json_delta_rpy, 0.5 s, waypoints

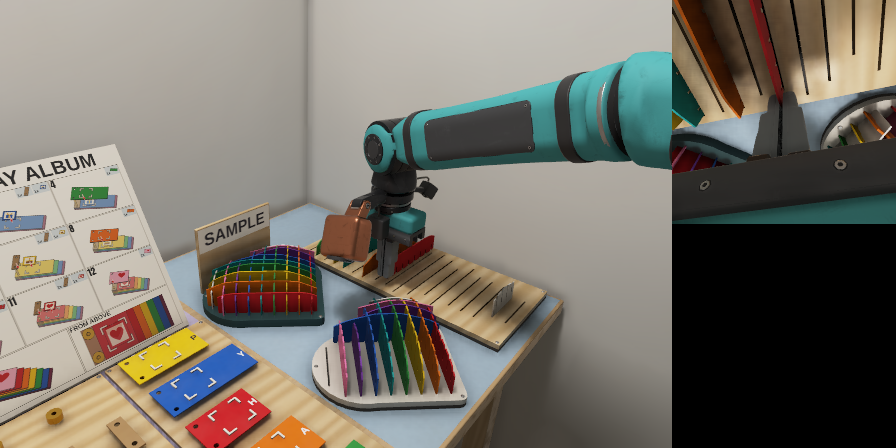R 641 324 33, 0 0 -100, -68 -74 0, 1. Base. Camera -108 450 482, 90 -4 -44, -3 -100 3

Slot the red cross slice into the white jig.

{"arm": {"position": {"x": -57.2, "y": 21.7, "z": 75.4}, "rotation": {"roll": -0.2, "pitch": -0.3, "yaw": -9.9}, "grip": 0.00}, "base": {"forward": 0.1, "left": 0.1, "turn_left": 0.0}}
